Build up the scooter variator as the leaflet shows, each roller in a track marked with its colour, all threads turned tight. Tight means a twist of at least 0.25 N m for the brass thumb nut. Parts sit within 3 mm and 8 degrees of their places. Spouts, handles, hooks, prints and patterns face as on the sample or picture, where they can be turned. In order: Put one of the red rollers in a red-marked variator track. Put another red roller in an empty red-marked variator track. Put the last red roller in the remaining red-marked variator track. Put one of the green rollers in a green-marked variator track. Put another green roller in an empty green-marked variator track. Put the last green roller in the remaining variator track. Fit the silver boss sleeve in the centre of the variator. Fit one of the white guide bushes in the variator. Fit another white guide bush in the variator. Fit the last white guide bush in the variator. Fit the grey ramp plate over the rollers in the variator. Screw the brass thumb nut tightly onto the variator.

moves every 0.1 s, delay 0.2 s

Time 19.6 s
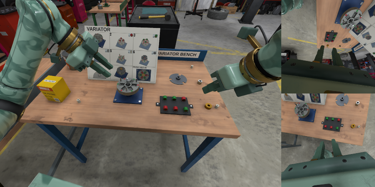C546 R555569317485587547595500530024e625550263 L476569337556581516517470594027e404577299

L501500498522529509500
L501500498521529510500e505501502
L501500498521529510500
L501500498521530510500e500496502
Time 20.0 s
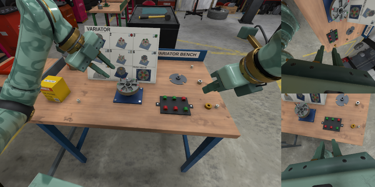C546 R555570317485587547595500530024e625550263 L476570336552583519557449565027e408579300

L502500498521530510500e498494502
L501499498521530511500
L501499498520529511500e500496502
L502500498520530512500e499495502
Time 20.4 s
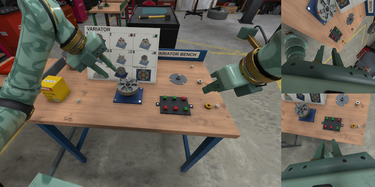C546 R555570317485587547595500530024e625550263 L477570336548585523583448518027e408577301

L501500498519530512500e498494502
L501500498519530512500
L502499498518530512500e500496502
L502499498518530512500e497493502
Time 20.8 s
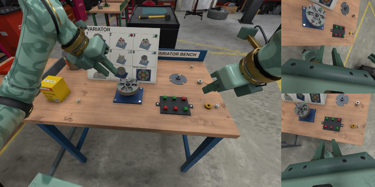C546 R555570317485587547595500530024e625550263 L478570335544586527588465467027e408576302

L501499498517530513500
L502500497515526511500e501497502
L503499497511520509500
L502500498507512505500e498496500
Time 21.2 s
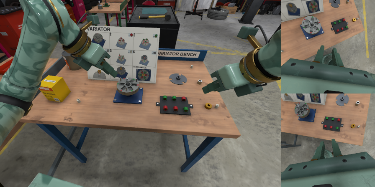C546 R555569317485587547595500530024e625550263 L478569334541586530569492428027e408574303

L501500498503505502500
hold
L499499500
L500499500500500500500
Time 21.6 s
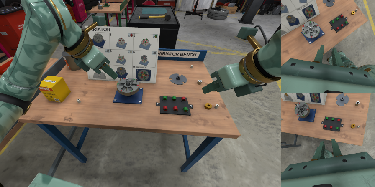C546 R555570317485587548595500530024e625550263 L479570334540587531561500421027e407573303

hold
hold
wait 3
B502499504
B506498510
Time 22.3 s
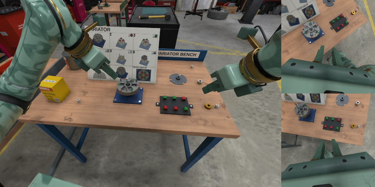C546 R555570317485587548595500530024e625550263 L479570334540587531561500421027e407573303

B511497516
B515495522
B519494528
B522493533
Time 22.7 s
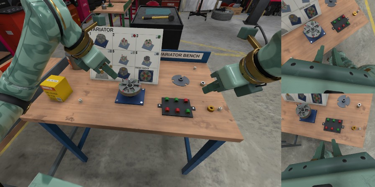C546 R555570317485587548595500530024e625550263 L479570334540587531561500421027e408573304

B525493537
B527492540
B529492543
B530492544
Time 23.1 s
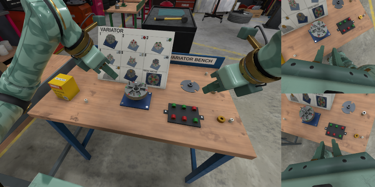C546 R555570317485587548595500530024e625550263 L479570334540587531561500421027e407573304

B530492544
B529491543
B528492542
B526492539
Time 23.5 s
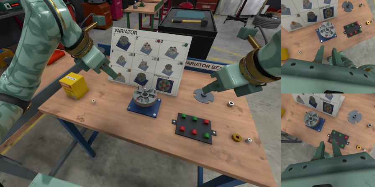C546 R555570317485587547595500530024e625550263 L479570334540587531561500421027e407573303

B523493535
B520494530
R500499498 B517495526
B513496519
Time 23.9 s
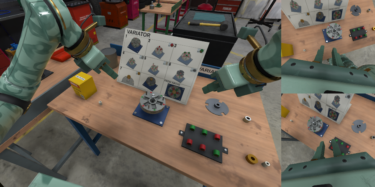C546 R555570317485587547595500530024e625550263 L479570334540587531561500421027e407573303

B509497513
B505499507
hold
hold
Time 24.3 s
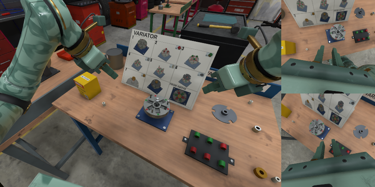C546 R555570317485587547595500530024e625550262 L479570334540587531561500421027e407573303

hold
hold
hold
hold
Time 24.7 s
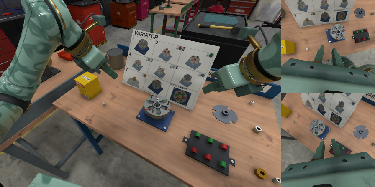C546 R555570317485587548595500530024e625550263 L479570334540587531561500421027e407573303

hold
R500501499 L500501499e496497500
R500507500e502501499 L500507500e484488498
R500515500e504504499 L500515500e475485497
R500522500e504510499 L500522500e475489497
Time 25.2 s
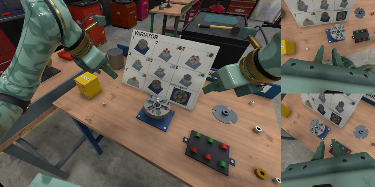C546 R555570317485587548595500530024e625550262 L479570334540587531561500421027e405570303

R500525500e504515500 L500524500e480496497
R500522500e503515501 L500521500e485500498
R500515499e502512502 L500515499e490500500
Re502504501 Le493496499
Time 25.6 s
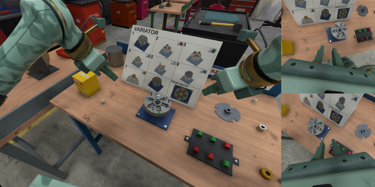C546 R555571315485587547595500530024e627547260 L479571332539587531561500421027e396560300

hold
hold
hold
hold
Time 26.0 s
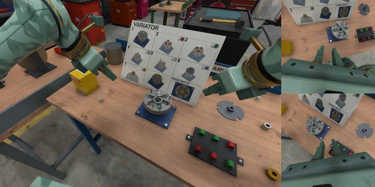C546 R555570314485587548595500530024e627544260 L479569331540587531561500421027e394554299

R511504494499497500500
R523509487499493500500
R536515480499488500500
R544520476499485499500 L501499498
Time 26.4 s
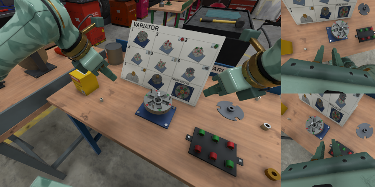C546 R558571313484587546594500533024e631545254 L479570331540587530561500421027e394555299

R548525475498482499500
R547528475499480500500
R545532476500479501500
R543536478500479501500
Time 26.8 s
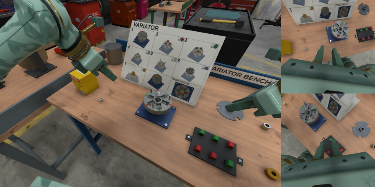C546 R576580304475588540585500553024e640548228 L478570331540587530561500421027e394555299

R539541481501480500500
R533546484501481501500
R522551489502482501500
R512552494502484501500
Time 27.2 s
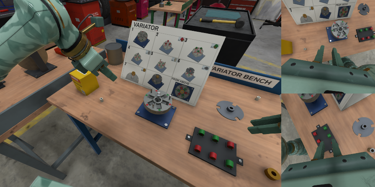C546 R593596295463588531565501576024e641547210 L478570331540587530561500421027e394555299

R502545498501489501500
R497532501501494500500
R496516502
hold
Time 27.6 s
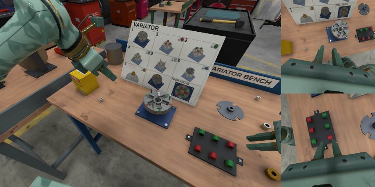C546 R597616293455586524549501587024e641551212 L478570331540587531561500421027e394555299

R500500500
hold
hold
R495508506500499500500
R491516512500498500500
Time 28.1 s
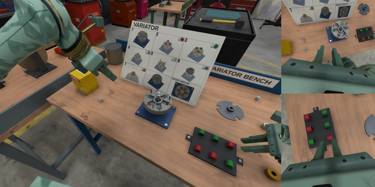C546 R597619294456586524548500588024e641552212 L479570331540587531561500421027e394555299

R491518511
R493515507
R496508502
hold
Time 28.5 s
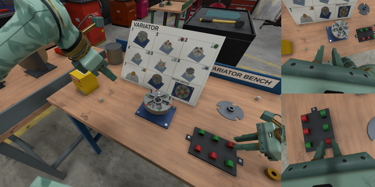C546 R594625297455586523546500589024e640557218 L479570331540587530561500421027e394555299

hold
R500500500
R500500500500500500491
hold
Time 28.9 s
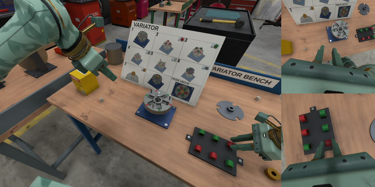C546 R593626298455586523546500589024e640557219 L479570331540587531561500421027e394555299

hold
hold
R500498500500500500496
R499488500499500499500
R497477501499500498500
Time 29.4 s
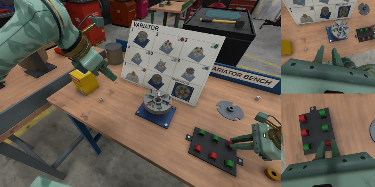C546 R593626298455586523546500589018e640557219 L479570331540587530561500421027e394555299

R490464505498500496500
R481457510496500494500e500492520
R471457518495499492500
R463463524494499491500
